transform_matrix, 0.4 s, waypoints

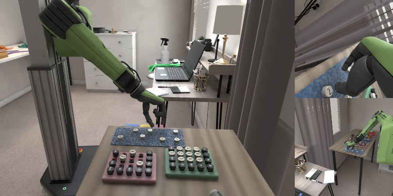R 429 -421 39, 16 -38 -91, 95 32 4, 16, tips 15 25 124, 15 69 126, 6 43 74, -10 41 66. Base. Camera 336 -1141 434, 7 93 -37, 100 -7 1
matrix: -0.274 0.948 0.162 0.429 0.870 0.316 -0.378 -0.421 -0.409 0.037 -0.912 0.039; gripper: 0.016; thumb: 0.015 0.025 0.124; index: 0.015 0.069 0.126; middle: 0.006 0.043 0.074; ring: -0.010 0.041 0.066
base: 0.000 0.000 0.000

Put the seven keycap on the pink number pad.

matrix: -0.166 0.981 0.100 0.400 0.855 0.193 -0.481 -0.430 -0.491 0.006 -0.871 0.038; index: 0.015 0.069 0.125; middle: 0.006 0.043 0.073
